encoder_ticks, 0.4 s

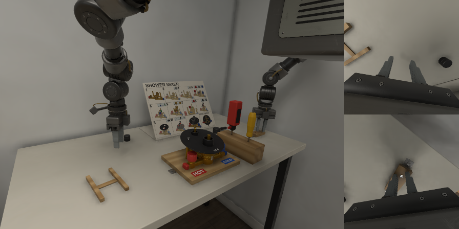R joints 73 51 -125 81 -41 -4 -13, 447 -465 28, 0 0 -100, -70 -71 0, 21. L joints 78 21 -126 59 -49 9 8, 594 296 62, 0 -1 -100, 81 -59 1, 44. Torso joints 918. Base. Camera -74 506 386, 79 -54 -29, -56 -83 4
2876,2625,631,2974,1579,2000,1897,21,2934,2289,618,2715,1489,2155,2142,44,918,0,0,2048

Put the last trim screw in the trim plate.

2875,2623,631,2973,1578,1999,1899,0,2934,2288,618,2714,1488,2156,2142,44,918,0,0,2048
